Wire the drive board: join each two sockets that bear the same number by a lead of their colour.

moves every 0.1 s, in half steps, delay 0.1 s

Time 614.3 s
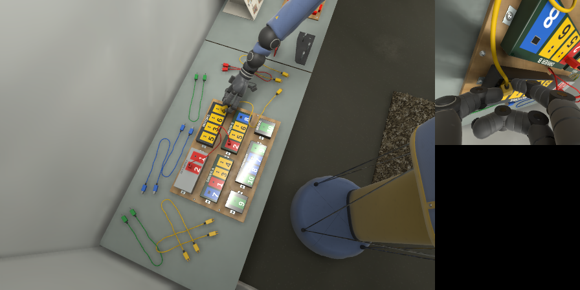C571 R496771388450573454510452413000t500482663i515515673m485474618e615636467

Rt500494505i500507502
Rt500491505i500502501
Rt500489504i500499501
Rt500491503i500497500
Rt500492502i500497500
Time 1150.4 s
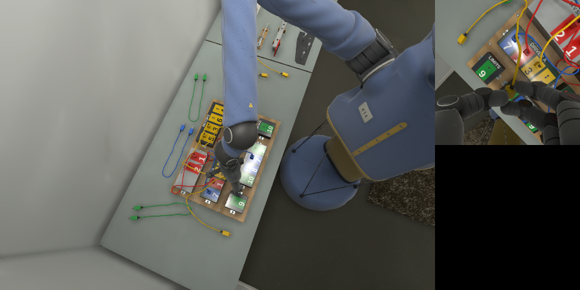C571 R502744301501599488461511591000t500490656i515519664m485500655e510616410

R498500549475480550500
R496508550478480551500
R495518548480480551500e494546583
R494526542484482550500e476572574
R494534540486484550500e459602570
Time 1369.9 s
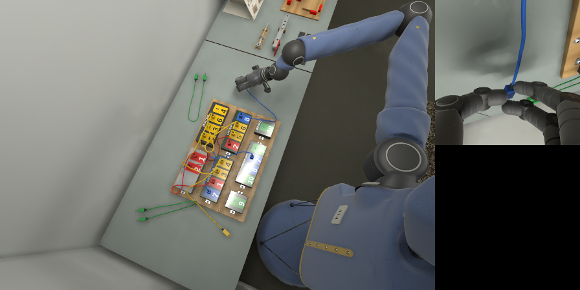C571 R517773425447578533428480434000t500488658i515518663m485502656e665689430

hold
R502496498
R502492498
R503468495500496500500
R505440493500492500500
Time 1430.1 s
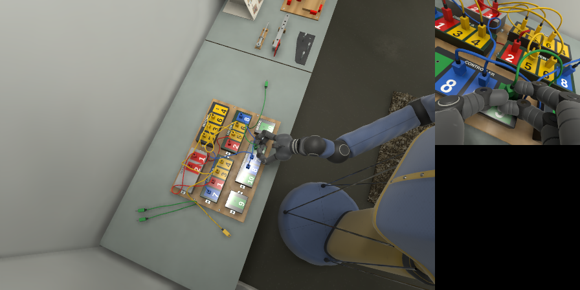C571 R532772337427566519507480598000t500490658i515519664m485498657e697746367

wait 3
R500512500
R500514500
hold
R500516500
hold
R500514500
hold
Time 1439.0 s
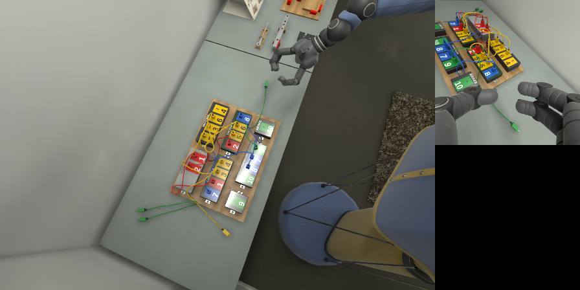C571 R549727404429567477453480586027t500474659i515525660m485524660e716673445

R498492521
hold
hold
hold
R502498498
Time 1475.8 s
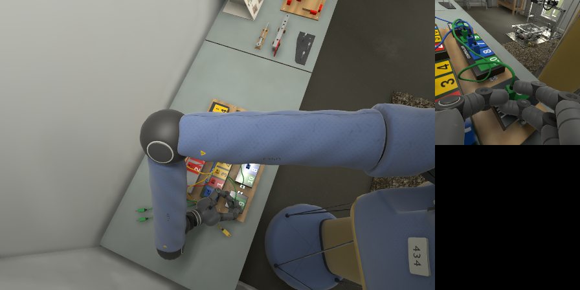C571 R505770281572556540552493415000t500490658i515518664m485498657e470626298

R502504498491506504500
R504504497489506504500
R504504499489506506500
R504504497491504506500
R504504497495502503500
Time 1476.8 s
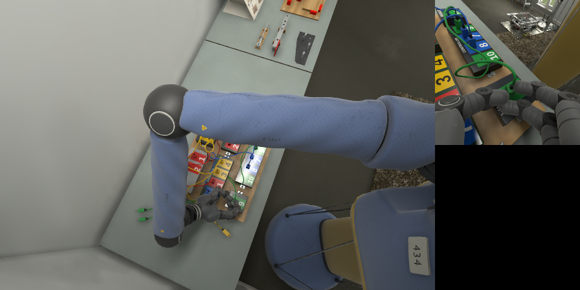C571 R504770281572563530548487413000t500490658i515518664m485498657e472623311

hold
hold
R506510499
R506512499
R506514499
hold
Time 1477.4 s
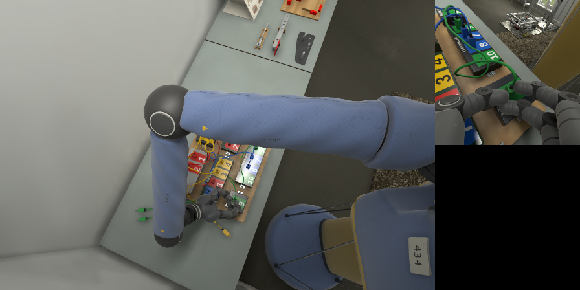C571 R504771281572563530548486413000t500491658i515518664m485498657e472624311

R504508497
hold
hold
hold
R504510497
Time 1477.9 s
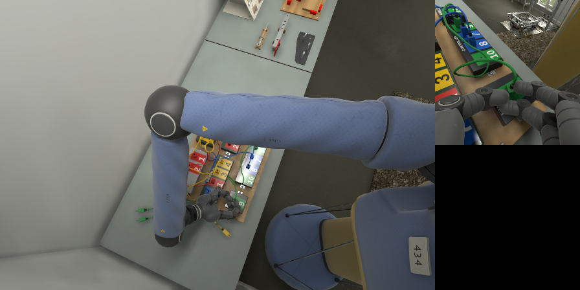C571 R504771281572563530548486413000t500491658i515518664m485498657e472624311

R504512499
R504512499
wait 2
R504510497
R504508497
R504506499
R504504499
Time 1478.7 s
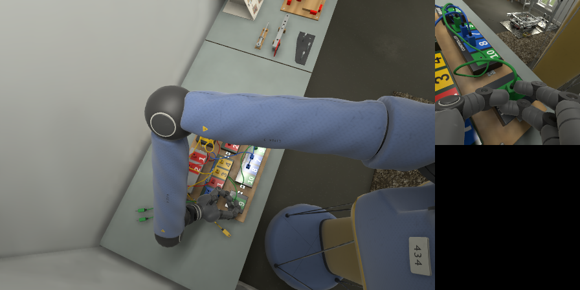C571 R504771281572563530548486413000t500491658i515518664m485498657e472624311

R504500499
R504498499
R504496499
R504494499
Rt500516489i500477486m500493495
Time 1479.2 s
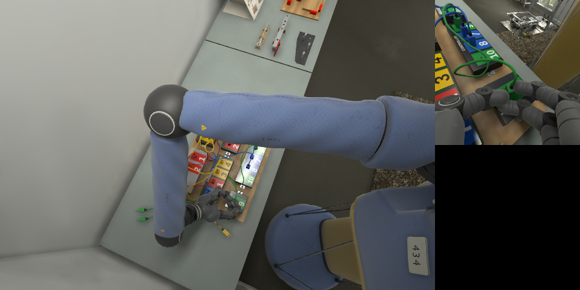C571 R504771281571563530548487413000t500491658i515518664m485498657e472624311

Rt500517489i500476486m500492495
Rt500518488i500476485m500492494
hold
hold
R504496497
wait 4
R504500497
R504502497
R504504497
hold
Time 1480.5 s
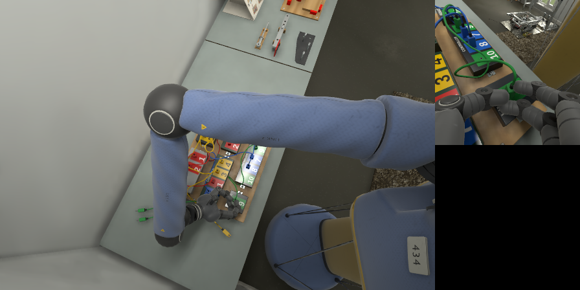C571 R504771281571563530548487413000t500491658i515518664m485498657e472623311

R504506497
hold
R504504497
hold
hold
hold
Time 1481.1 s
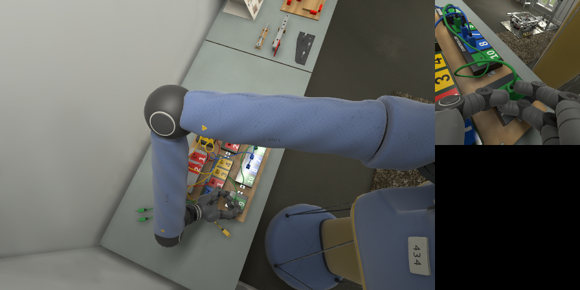C571 R504771281572563530548487413000t500491658i515518664m485498657e472624311

R504500497
hold
R504498497
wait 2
Rt500514490i500478487m500495496
Rt500503496i500489491m500507500
Rt500488502i500502495m500521503
R504498499t500484502i500506496
Rt500482502i500508497m500519503
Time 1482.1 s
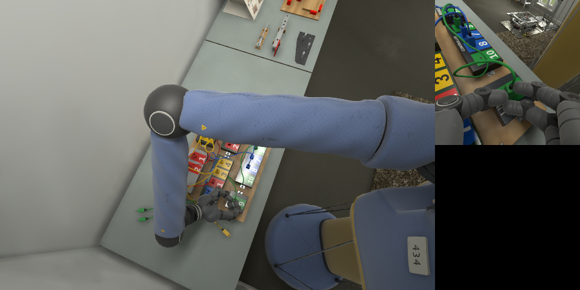C571 R505771281571563530548487413004t500487657i515518661m485509658e472624311

Rt500491500m500511501
Ri500503500
Rm500503501
Rt500501500i500499500
Ri500499500
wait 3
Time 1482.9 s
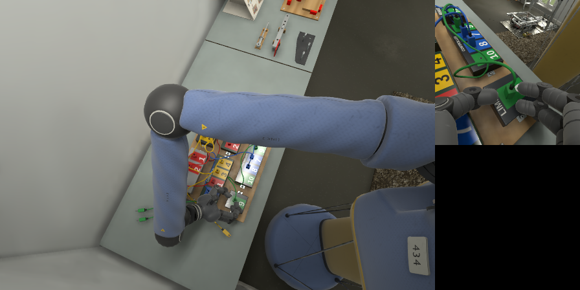C571 R504771281571563530548486413027t500475658i515524660m485524660e472624312

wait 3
R495490487
R489480476
R481466469e495478475
R479452469e493468475
R479442469e494462479
R482442473e496464482
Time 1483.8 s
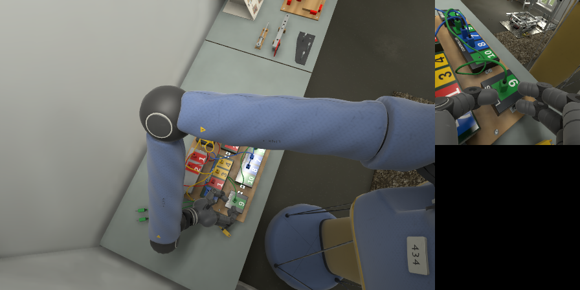C571 R501765276571564530548487413027t500475658i515524660m485524660e471619308

R483444477e497466484
R483450479e496468482
R491468486e497482486
R498486492e496494491
hold
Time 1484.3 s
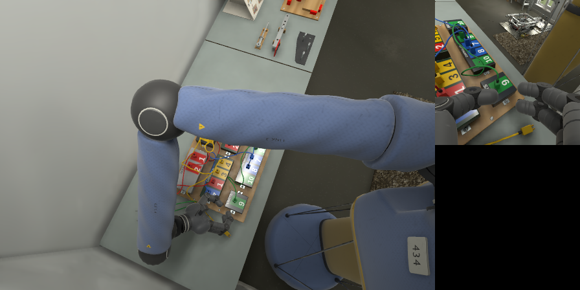C571 R496753270571564530548487413027t500475658i515524660m485524660e471610305

hold
R480486492500506500500
R456474483500510500500
R430464478500516500500
R419462474500522500500
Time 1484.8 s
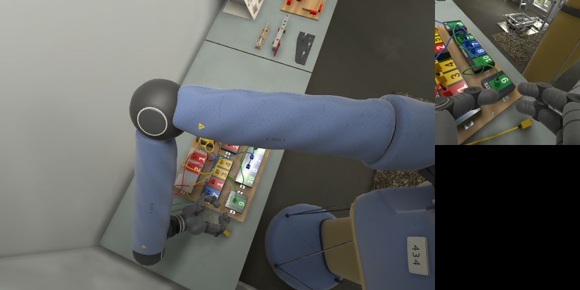C571 R492750269572564527545486412027t500475658i515524660m485524660e471608305

R409464476500528500500e497494474
R410470478500532500500e497486456
R407474482500532500500e496496452
R405478483500532502500e496512460
R414486489498528511500
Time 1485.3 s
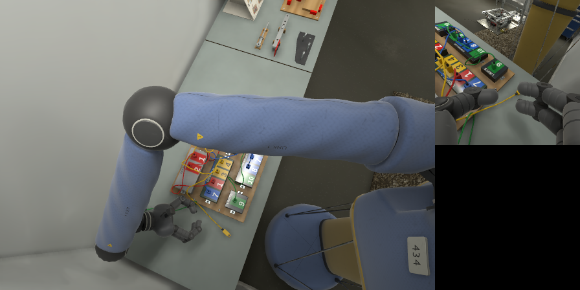C571 R468742262577563509522486403027t500475658i515524660m485524660e470605298

R429490492496524519500
R445494499493518526500
R455494499494514530500
R459494498495512534500e521502604
R463492497495510534500
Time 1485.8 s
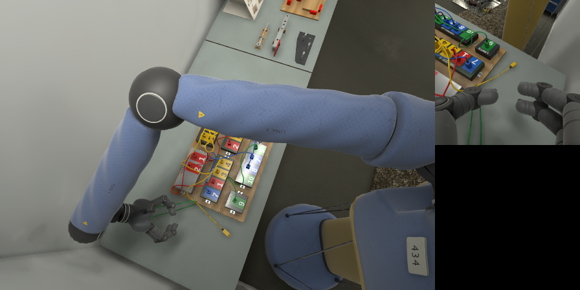C571 R449741260566574492505484401027t500475658i515524660m485524660e472605312

R477494499497508523500
R493496495498504511500
R501498496
hold
hold
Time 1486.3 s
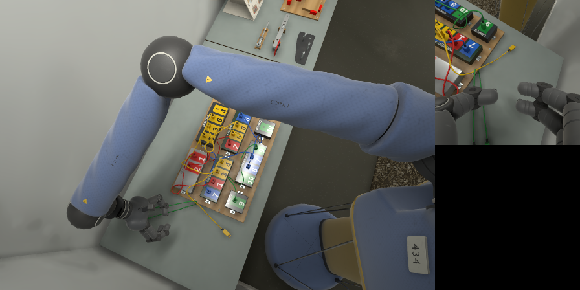C571 R443741259553584486503482402027t500475658i515524660m485524660e475605326

hold
hold
R504496499
hold
hold
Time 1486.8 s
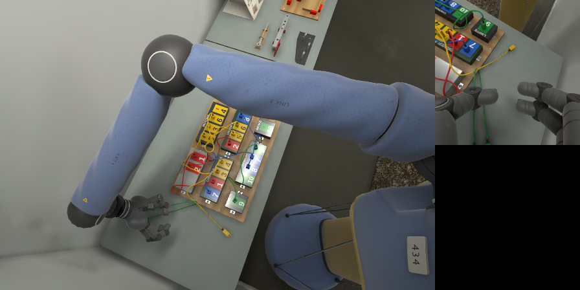C571 R443740260553584486503482402027t500475658i515524660m485524660e476605327

hold
R482500504499500515500
R461502510495502527500
R454500514495504536500
R460500512495504538500
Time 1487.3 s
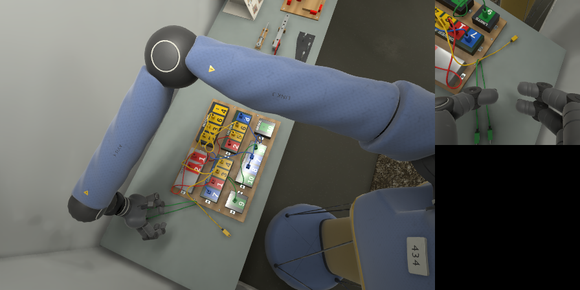C571 R438741261542589484504480402027t500475658i515524660m485524660e477604332

R465500509495504538500
R467502509494504540500
R471506508494504540500e534502569
R473506510496504540500
R473506510496504540500
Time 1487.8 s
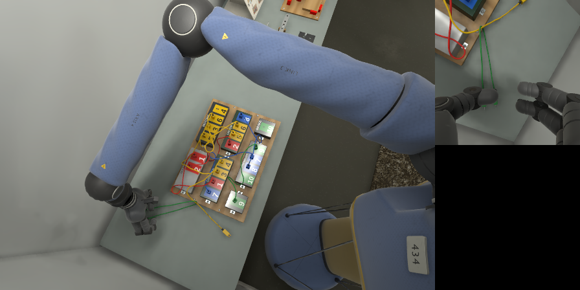C571 R428743264510597479508478403027t500475658i515524660m485524660e485603349

R473506510496504540500
R474510511496504540500
R476512511496504540500
R476514513496504540500e530528547
R474514513496504540500
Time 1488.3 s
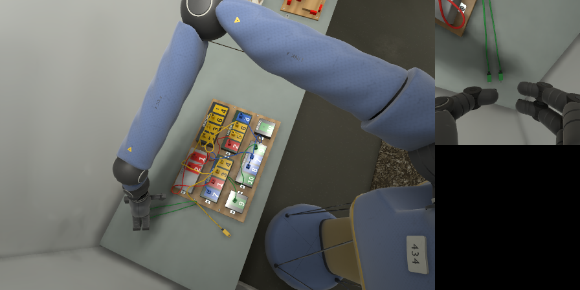C571 R419746267477594475513478403027t500475658i515524660m485524660e492606363

R473518516496504540500
R473524518496504540500
R471524520497502535500e540580547
R472524522498502531500
R483518516498502521500
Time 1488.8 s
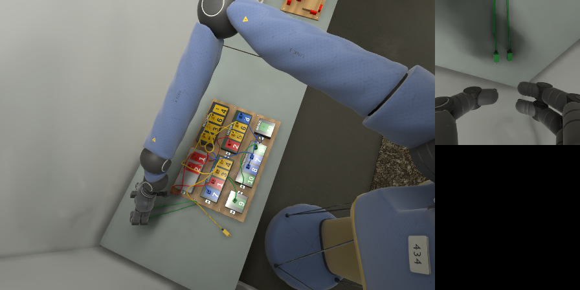C571 R410752271449582473517479404027t500475658i515524660m485524660e500617373

hold
hold
hold
hold
hold
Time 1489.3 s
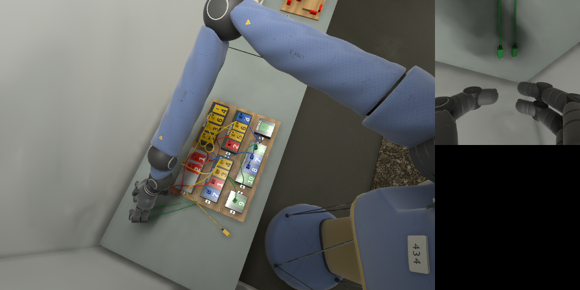C571 R409753273443578473518480404027t500475658i515524660m485524660e502623376

hold
R500498498
hold
hold
hold
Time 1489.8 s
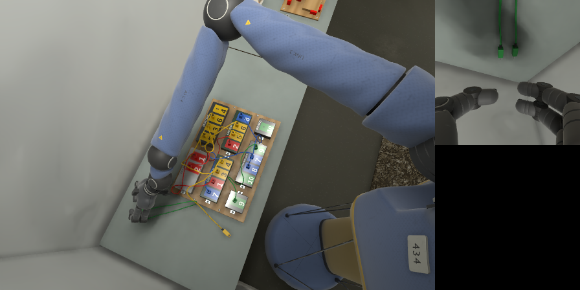C571 R408753273443578473518479404027t500475658i515524660m485524660e502623376

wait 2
Re500504500
R502494498e500506500
Re503508505
Re503510504
R504496499e503510504
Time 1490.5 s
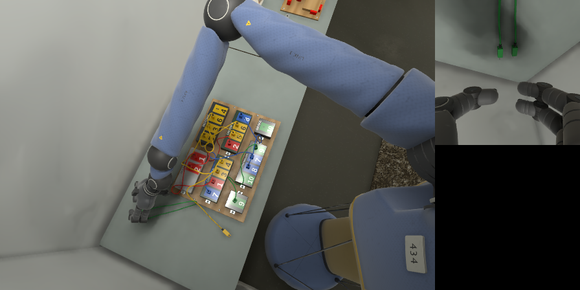C571 R408753273443578473518479404027t500475658i515524660m485524660e503624376

Re503512504
Re506518507
Re506516507
Re503518505
Re503516505
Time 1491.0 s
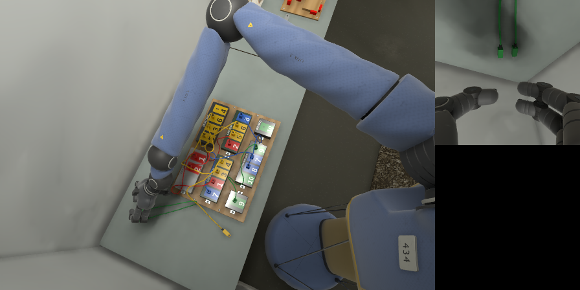C571 R408753273443578473518479404027t500475658i515524660m485524660e504626378

Re505520505
R502494498e506520507
Re506520507
Re506522507
Re505520505
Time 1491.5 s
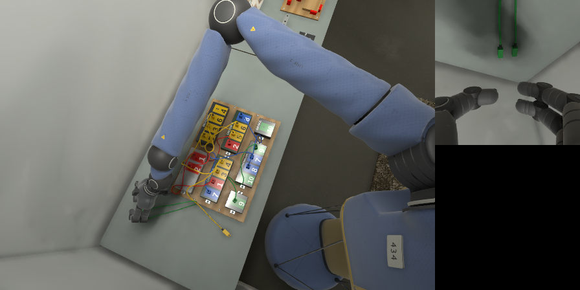C571 R408753273443578473518479404027t500475658i515524660m485524660e505631380

Re507526507
Re507526507
Re507526507
Re507526505
Re507526505
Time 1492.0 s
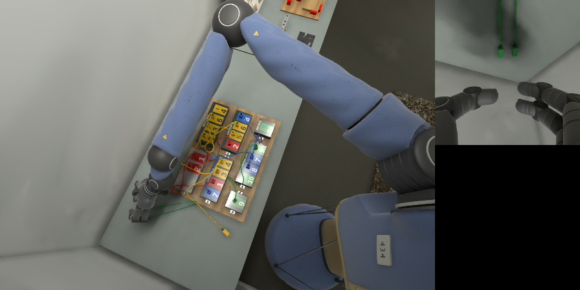C571 R408753273443578473517479404027t500475658i515524660m485524660e507636382

Re507526505
Re507526505
R502496498e507526505
Re507526505
Re507526505
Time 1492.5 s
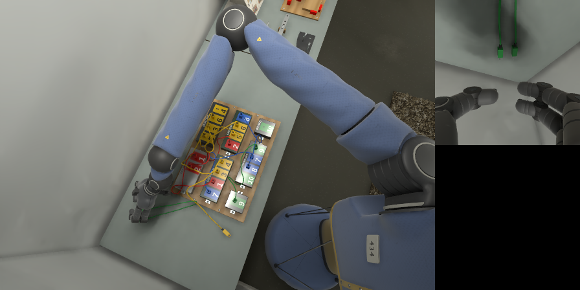C571 R408753273443578473518479404027t500475658i515524660m485524660e509642383

Re507526505
Re507526505
Re507524503
Re507524503
Re507526503
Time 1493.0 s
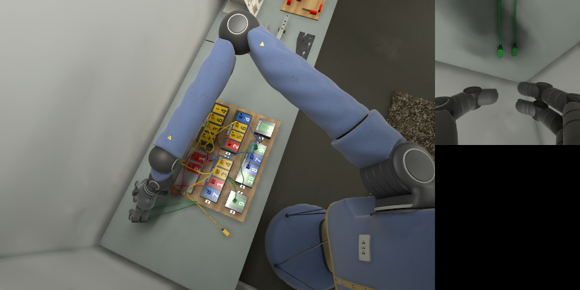C571 R408753273443578473518479404027t500475658i515524660m485524660e511647384

Re507526503
R504498497e507522503
Re504518501
Re505518503
Re502518502
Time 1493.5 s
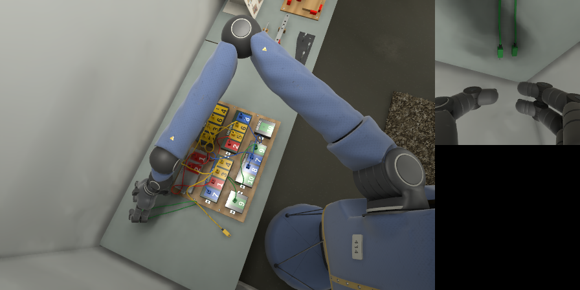C571 R408753273443578473517479404027t500475658i515524660m485524660e512652384

Re502516502
R502498498e502512502
Re502510502
hold
hold
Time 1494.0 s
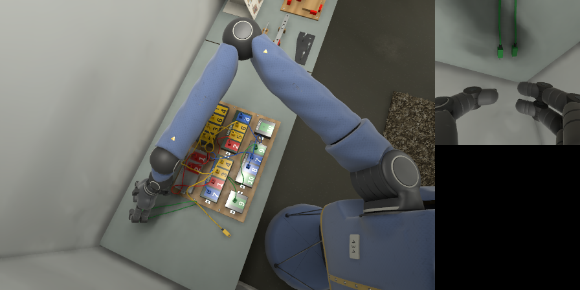C571 R408753273443578473518479404027t500475658i515524660m485524660e513654384

hold
hold
R499528496t500501500i500498500m500499500
R497560495t500502499i500499500m500498499
R496584493500498500500t500501500i500499500m500499500
R496584493500496500500t500502499i500499499m500498499e484546493
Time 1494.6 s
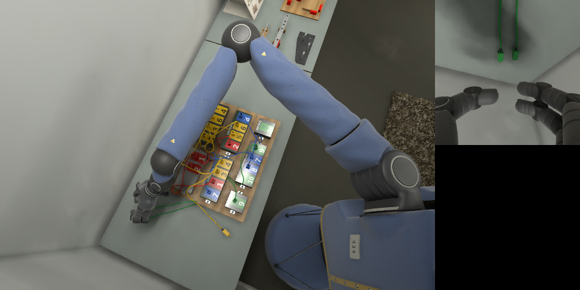C571 R408759272444578473518480404025t500475658i515523660m485523660e511658384

R497576495t500500501i500499500m500499500e484542491
R497560495m500500501e489536494
R499546494i500500501m500500501
R501534496
R502516498
